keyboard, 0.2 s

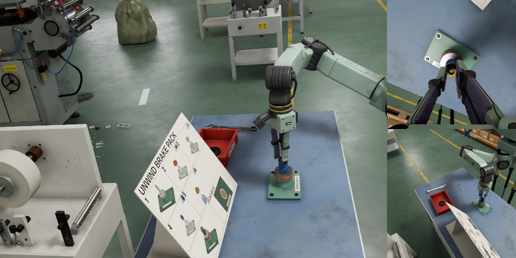R 180 710 1200, 0 100 0, -33 0 94, 16. Base. Camera 830, -6 44 90, 99 13 0

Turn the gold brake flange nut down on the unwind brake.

> e24 x7
